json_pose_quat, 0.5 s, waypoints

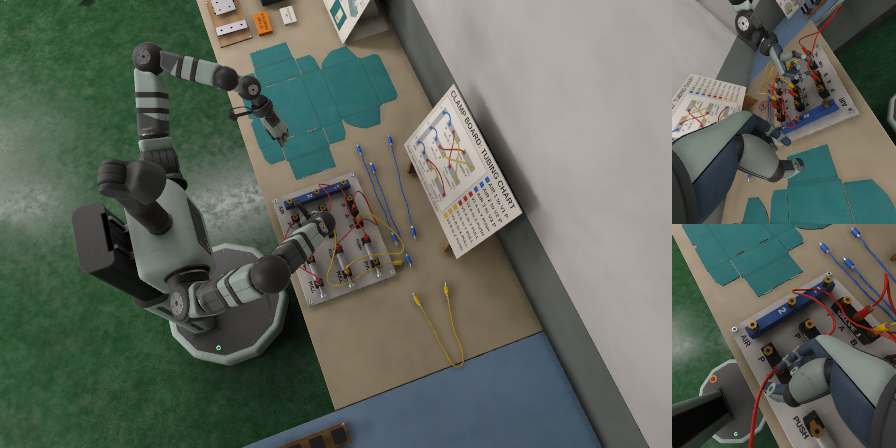R 397 -30 908, -73 19 -65, 66 42 -62, 13, tips 13 22 104, 13 57 105, 6 37 62, -8 34 55. L 421 228 987, -1 0 -100, -45 89 0, 13, tips 12 -22 104, 13 -57 106, 6 -37 62, -8 -34 55. Base. Camera 389 -602 2408, 8 33 -94, 94 -33 -4
{"right": {"position": [0.397, -0.030, 0.908], "rotation": [0.391, -0.520, -0.746, 0.144], "gripper": 0.013, "thumb": [0.013, 0.022, 0.104], "index": [0.013, 0.057, 0.105], "middle": [0.006, 0.037, 0.062], "ring": [-0.008, 0.034, 0.055]}, "left": {"position": [0.421, 0.228, 0.987], "rotation": [0.004, 0.234, -0.972, -0.001], "gripper": 0.013, "thumb": [0.012, -0.022, 0.104], "index": [0.013, -0.057, 0.106], "middle": [0.006, -0.037, 0.062], "ring": [-0.008, -0.034, 0.055]}, "base": [0.000, 0.000, 0.000]}

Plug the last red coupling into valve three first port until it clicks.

{"right": {"position": [0.397, -0.028, 0.896], "rotation": [0.391, -0.520, -0.746, 0.143], "thumb": [0.013, 0.021, 0.104], "index": [0.012, 0.057, 0.105], "middle": [0.006, 0.037, 0.061]}, "left": {"index": [0.013, -0.058, 0.105], "middle": [0.005, -0.037, 0.062]}}
